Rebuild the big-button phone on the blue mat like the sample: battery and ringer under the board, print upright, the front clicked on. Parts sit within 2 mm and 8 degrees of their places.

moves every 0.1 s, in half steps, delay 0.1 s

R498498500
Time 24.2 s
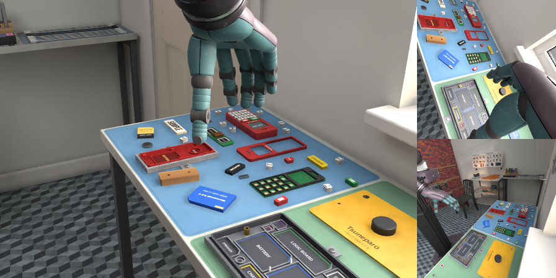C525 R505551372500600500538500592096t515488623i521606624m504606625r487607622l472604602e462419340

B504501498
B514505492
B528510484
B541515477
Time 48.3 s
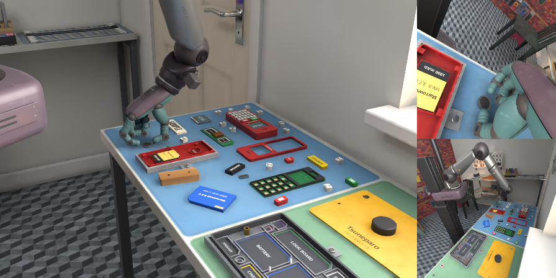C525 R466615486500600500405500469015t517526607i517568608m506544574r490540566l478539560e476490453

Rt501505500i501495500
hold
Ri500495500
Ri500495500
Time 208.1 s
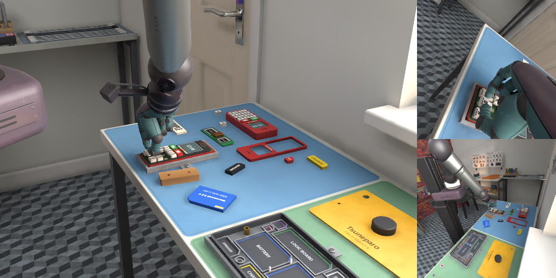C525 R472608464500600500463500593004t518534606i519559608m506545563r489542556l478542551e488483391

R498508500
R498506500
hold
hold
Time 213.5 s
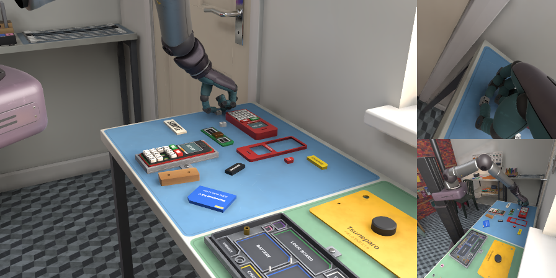C525 R508614534500600500591500541003t518534607i519560608m506543574r490540566l478539559e483505452

Rt500501498i500497498m500500498r500501498l501500498
Rt500503498i500497498m500500497r500500497
Ri500496499m500500497r500500497l501500497
Rt501504499m500500497r500500497
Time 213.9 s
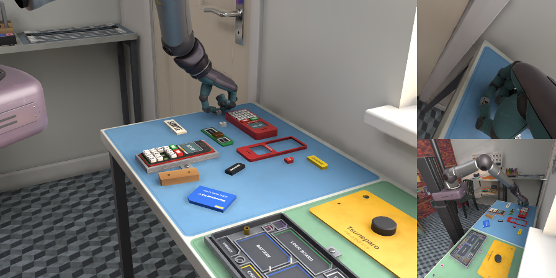C525 R508614534500600500591500541003t518533606i518559607m506543572r490540563l479539558e483505452

Ri501495498m500500497r500500497l501500498
Rt500505498m500500497r500500497l500501498
Rm500500497l500500498
Rm500500497r500501497l500500498
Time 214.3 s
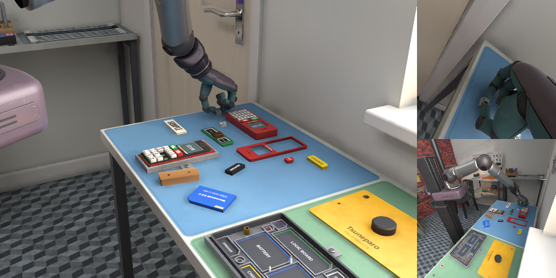C525 R508614534500600500591500541003t518533606i518559608m506543568r490540560l479540555e483505452

hold
Rm500500497r500501498l500501498
R500494498
R499486498
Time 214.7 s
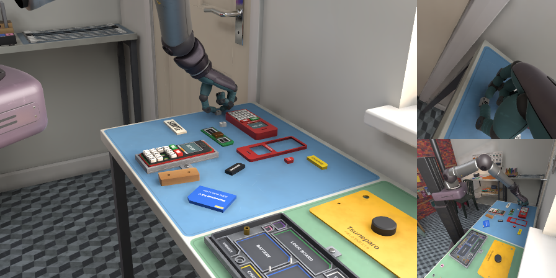C525 R508614534500600500591500541003t517533607i518559608m506543564r490541557l478540552e483505452

R499464498m500501499r500501499l500501499
R497444493500498500500
R493432478500488500500
R484432455500472500500m500501499r500501499
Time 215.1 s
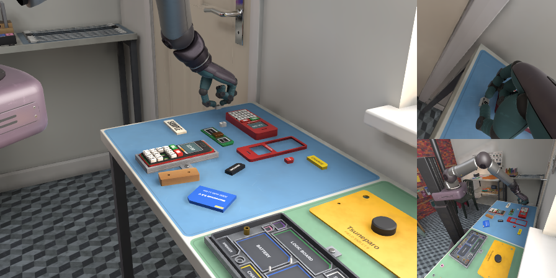C525 R508609534500600500591500542003t517533607i518559608m506544563r490542556l478542551e483502451

R471446421500450500500e519424410
R460464390500432500500e525426385
R451482367500418500500e527436367
R443494355500410500500e523448359
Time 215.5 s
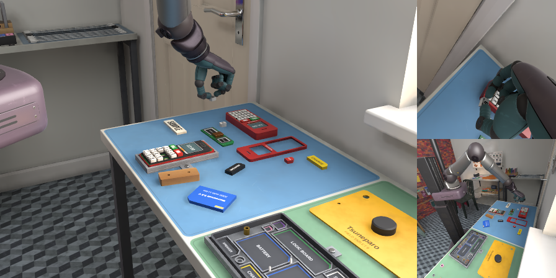C525 R503600522501600500576500565004t517533607i518559608m506545562r490543556l478542551e485490439

R442500353500406500500e516458360
R442500353500406502500e506462368
R442500351500406502500
R442500351500406502500
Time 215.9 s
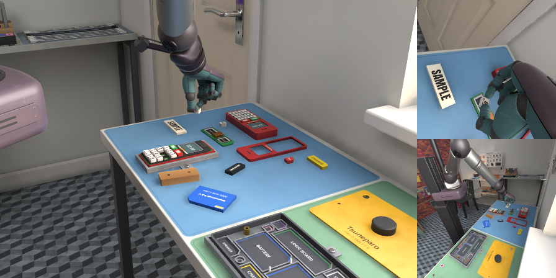C525 R494600499501600500535500594004t517533607i518559608m506545562r490543556l478542551e488483416

R441502349500406502500
R442502353500408502500
R447510366500418502500
R456518389500432502500
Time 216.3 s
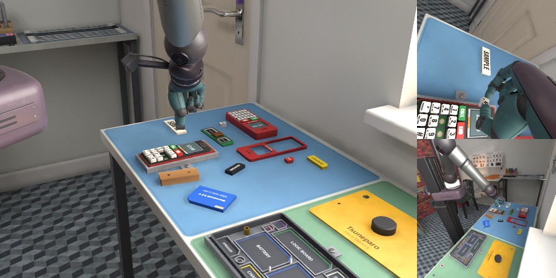C525 R485600476501600500485500599004t517533607i518559608m506545562r490543556l478542551e485477400

R470532425500454502500
R483542457498472501500
R494540482
R497530493
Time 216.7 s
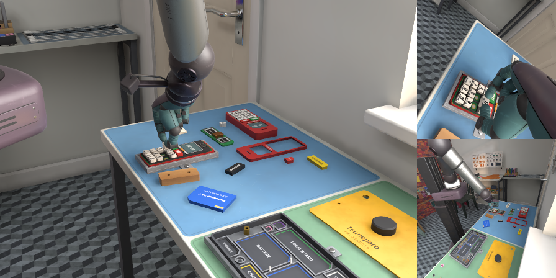C525 R480605464500600500460500592004t517533607i518559608m506545562r490543556l478542551e485478394

R499516498
hold
hold
hold
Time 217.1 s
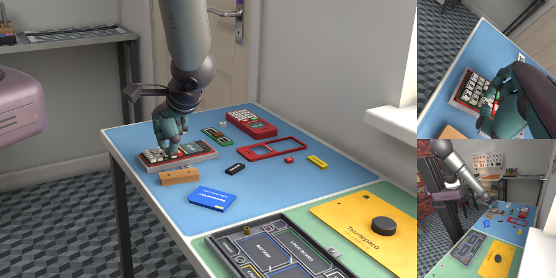C525 R480608463500600500459500591004t517533607i518559608m506545562r490543556l478542551e487481394

R498502500502502500500
R498504500502506500500
R498508500
R498508500
R498508500
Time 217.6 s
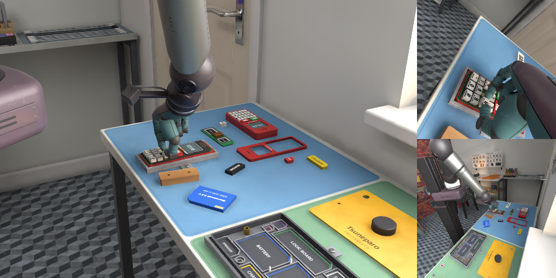C525 R480609463500600500461500592004t517533607i518559608m506545562r490543556l478542551e488482393

R498508500
hold
hold
hold
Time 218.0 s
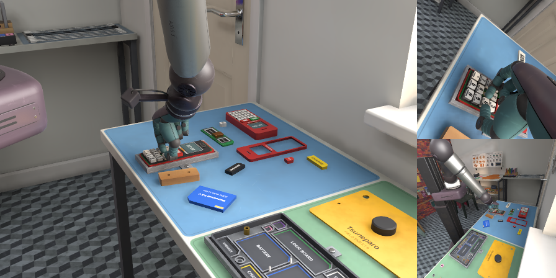C525 R480610463500600500461500592004t517533607i518559608m506545562r490543556l478542551e489484393

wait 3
Rt501504498i501496499
Rt500502499i500499499
Rt500499500i500501500
Rt500498500i500502500
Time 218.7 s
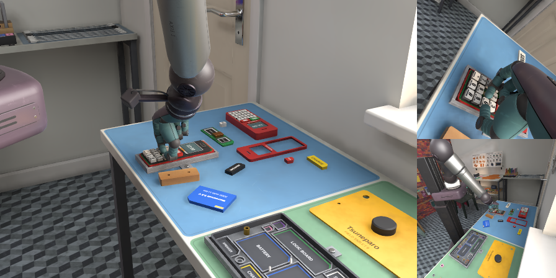C525 R480610463500600500461500592004t517533607i518559608m506545562r490543556l478542551e489484393

Ri500502500
Rt500499500i499502500m500499505r500498503l500499501
R498498500m500499506r500498506l501498505
R498494500m500500506r500499505l501499504
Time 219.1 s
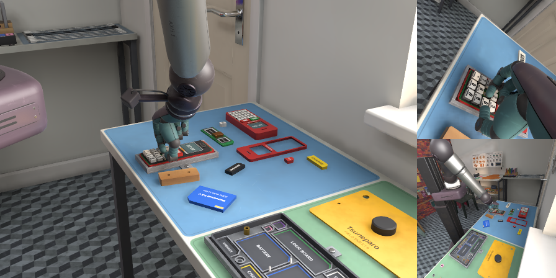C525 R480610463500600500461500592006t517531606i518561608m506544565r490541558l478541552e489484393

R498486500m500500506r500500503l501498504
R498470500m500500505r500500502l501498503
R500452502m500499504r500500502
R509446516500502500500m500500502r500500502l500500502e470448522
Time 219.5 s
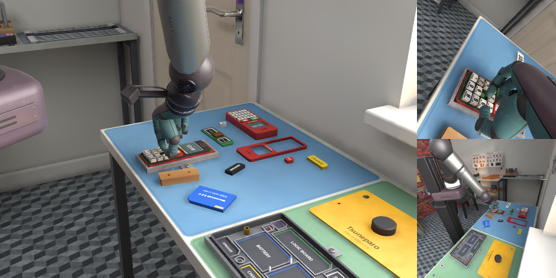C525 R480608463500600500461500592007t517531606i518562608m506544572r490541563l479538557e488482393

R518450535r500500502e475456537
R536468566500502500500m500500501r500500502
R552482592l500501501
R564492614500504500500r500500501
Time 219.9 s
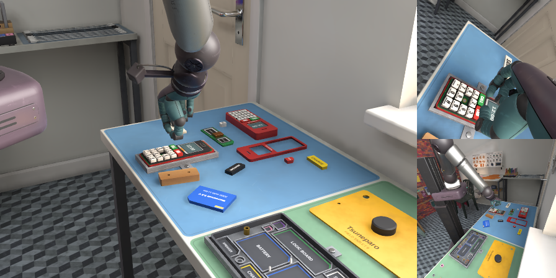C525 R484601470500600500462500593006t517531606i518562608m506543574r490541565l479538559e484476398

R570496623
R571498627500504498500
R573498628500504498500
R571498627
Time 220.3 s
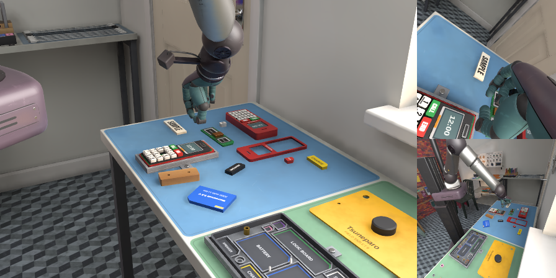C525 R495600489500600500464500593006t517531606i518562608m506543574r490541566l479539559e486479413

R569498625500504498500e498546604
R562502611e497548594
R552508594
R534520564
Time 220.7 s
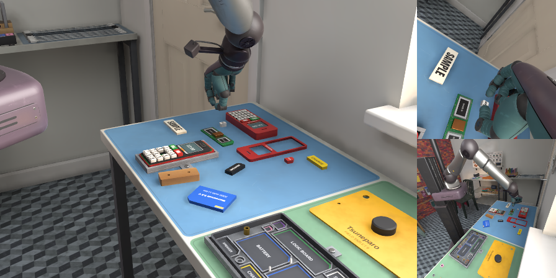C525 R507600509500600500465500594006t517531606i518562608m506543574r490541566l479539559e486486429

R518532535
R507534514
R503528503
hold
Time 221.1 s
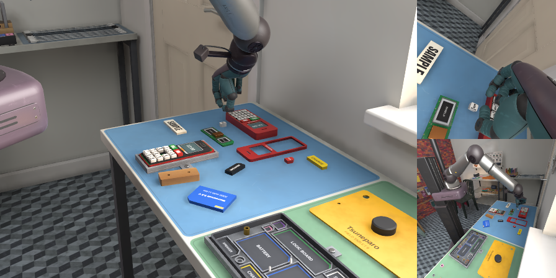C525 R510605515500600500466500594006t517531606i518562608m506543574r490541566l479539559e487493436

hold
R498500500500502500500
hold
hold
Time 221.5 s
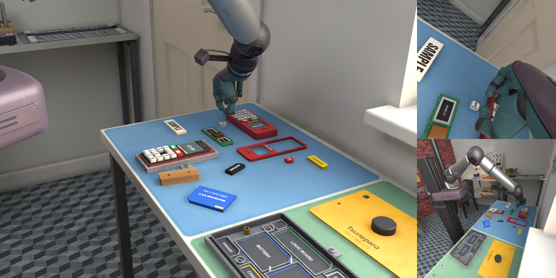C525 R511607515500600500466500594006t517531606i518562608m506543574r490541566l479539559e488495437

hold
R499510498
R499520498
R499530498
R498532500
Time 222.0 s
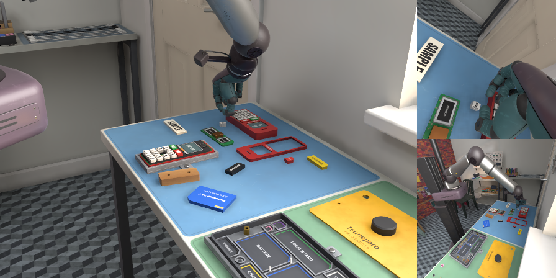C525 R510608515500600500466500594006t517531606i518562608m506543574r490541566l479539559e488495437

R498528500
R498522500
R499514498
R499510498
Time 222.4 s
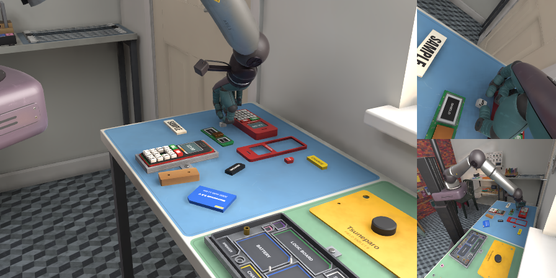C525 R510613515500600500466500594006t517531606i518562608m506543574r490541566l479539559e489499437

hold
hold
hold
Rt500505500i501495500
hold
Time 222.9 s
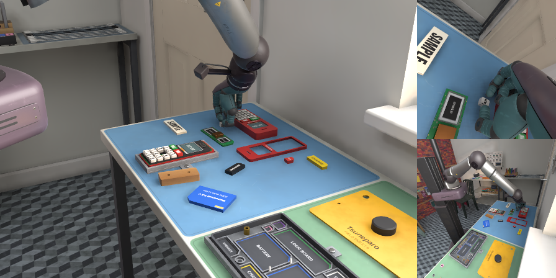C525 R510614515500600500466500594006t517531606i518562608m506543574r490541566l479539559e489500438

Ri501495500
Rt500501500
Rt500499498i500498498m500500499
Rt501502497i501496497m500500497r500500497l500500497
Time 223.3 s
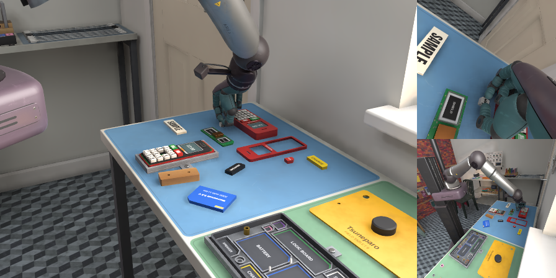C525 R510614515500600500466500594001t517535607i519558609m506543574r490541566l479539559e489500437

Rl501500497
Rt500505498m500500497r500500497
Ri500496498m500500497r499500497l501501498
Rt500504498m500500497l501500498
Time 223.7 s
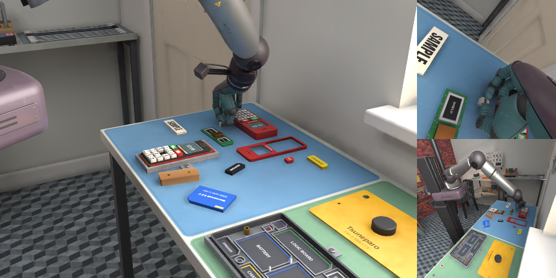C525 R510614515500600500466500594001t518534606i519557607m507543571r491541563l479539557e489500437

Rm500500497r500500497l500500498
Rm500500497l500500498
Rm500500497r500501497l500500498
R498494500
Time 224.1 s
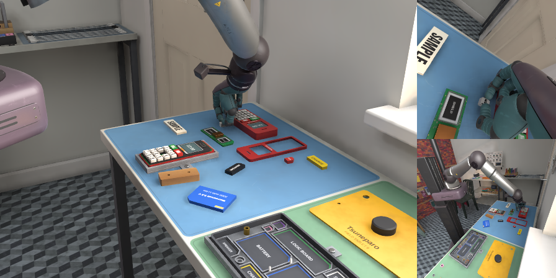C525 R510614515500600500466500594001t517534606i519557608m507543567r490540559l479540554e489500437

R498484500m500501497r500501498l500501498
R499464498500502500500
R497446495500504500500
R488434481500516500500m500501499r499501499l500501499
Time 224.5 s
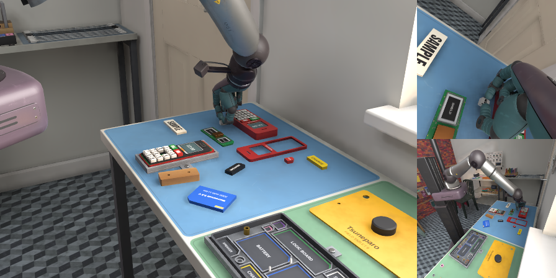C525 R510612515500600500466500594002t517534606i518557608m507544563r490541557l478540552e489499437

R476432464502532500500
R458446435502556500500
R441464410502578500500
R429484389500594502500
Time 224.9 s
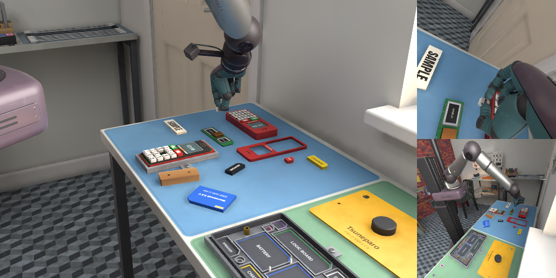C525 R508602511500600501481499598002t517534606i518557608m507545562r490542556l478541551e486487431

R421494379498602501500
R418500374498606501500e524510364
R417498372498608500500e526530379
R419498372498608500500e525542411
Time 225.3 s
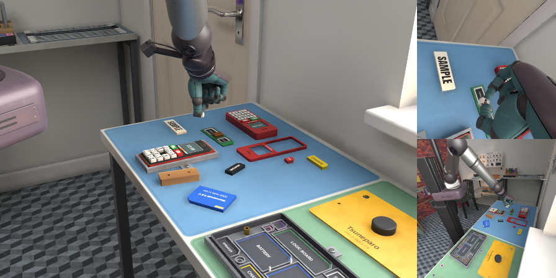C525 R496600493499600501534499594002t517534606i518557608m507545562r490542556l478541551e487480411

R422498377498604500500e519542453
R430506393498592500500e522546485
R443516411499576498500e525552508
R461532439499552498500e526560520
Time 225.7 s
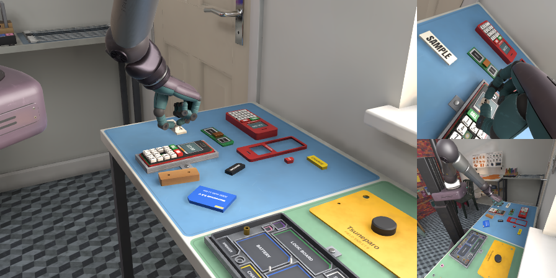C525 R483600474499600501580500560002t517534606i518557608m507545562r490542556l478541551e491486399

R478544464498530500500e523560526
R489542485498514500500e519548523
R495530495e513532515
R499516498
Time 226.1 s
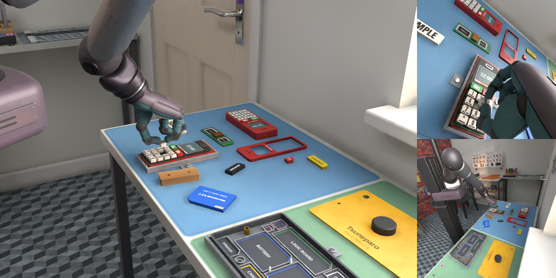C525 R478606467500600501592500539002t517534606i518557608m507545562r490542556l478541551e495496401

hold
hold
hold
R498502500500498500500
R498504500500496500500
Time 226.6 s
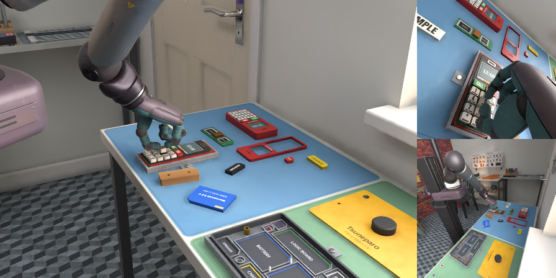C525 R478608466500600500592500539002t517534606i518557608m507545562r490542556l478541551e495498402

R498506500
R498508500500496500500
R498508500
hold
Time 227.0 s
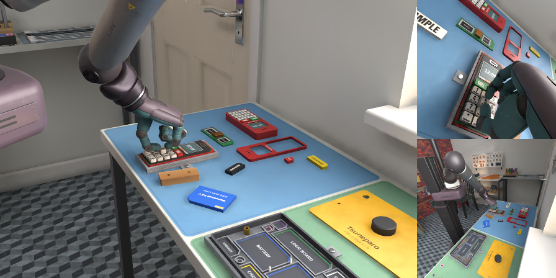C525 R478609466500600500591500540002t517534606i518557608m507545562r490542556l478541551e495498402

hold
hold
R499500498
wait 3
Rt500502499i500498499
